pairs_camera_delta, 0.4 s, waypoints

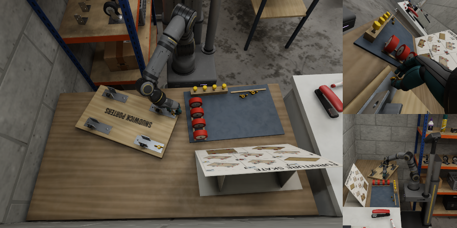R 8 -13 944, 6 44 90, 96 23 -17, 17, tips 13 25 105, 20 54 105, 6 54 105. Base. Camera 890, -5 -44 -90

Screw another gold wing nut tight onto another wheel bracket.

position x=+3 y=+1 z=+1 rotation rx=+2.4 ry=+18.9 rz=+38.9 grip=-1 thumb thumb_x=+0 thumb_y=+0 thumb_z=+0 index index_x=+0 index_y=+0 index_z=+0 middle middle_x=+0 middle_y=+0 middle_z=+0 | base forward=+0 left=+0 turn_left=+0.0
